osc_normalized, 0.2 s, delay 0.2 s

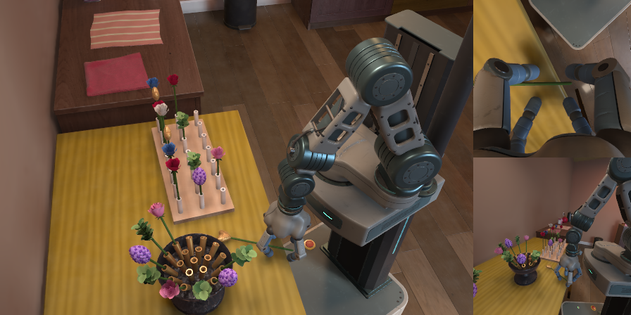R 285 59 822, 3 -3 -100, 3 100 -3, 57, tips 0 -38 157, 39 0 157, 0 38 157, -38 0 158. Base. Camera 771 571 1847, -39 -58 -71, -83 56 0

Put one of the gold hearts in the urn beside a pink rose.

[0.013, -0.015, 0.048, -0.001, -0.001, -0.158, 0.28, 0.000, 0.000, 0.000, 0.000, 0.000, 0.000, 0.000, 0.000, 0.000, 0.000, 0.000, 0.000, 0.000, 0.000, 0.000]
